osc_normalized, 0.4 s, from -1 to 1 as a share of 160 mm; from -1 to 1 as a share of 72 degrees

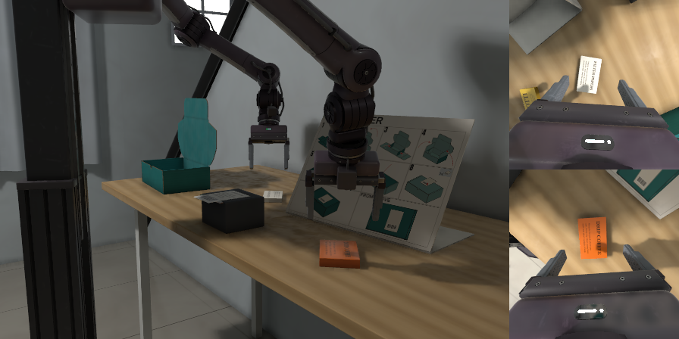R 470 -279 101, 9 33 -94, 96 -27 0, 109. L 434 280 103, -6 -35 -94, -99 17 0, 94. Base. Camera 174 -1094 329, 15 97 -17, 99 -16 0

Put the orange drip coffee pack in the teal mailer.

[-0.002, -0.001, -0.002, 0.000, 0.000, 0.000, -0.99, 0.094, 0.040, -0.016, 0.001, -0.002, -0.001, -0.70, 0.000, 0.000, 0.000]
